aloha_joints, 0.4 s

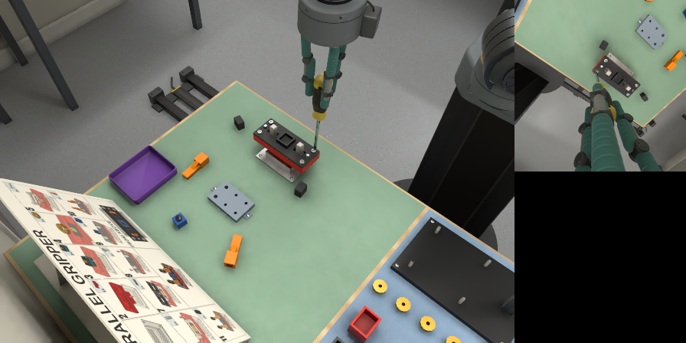R joints -1 61 9 119 -16 61 -158, 358 -243 239, 0 1 -100, 99 -15 0, 31. Torso joints 754. Base. Camera 840 80 809, -40 -41 -82, -69 72 -3
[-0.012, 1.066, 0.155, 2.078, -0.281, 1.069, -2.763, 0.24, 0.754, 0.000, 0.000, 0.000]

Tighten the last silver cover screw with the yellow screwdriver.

[-0.071, 1.138, 0.188, 2.061, -0.270, 1.045, -2.091, 0.17, 0.753, 0.000, 0.000, 0.000]
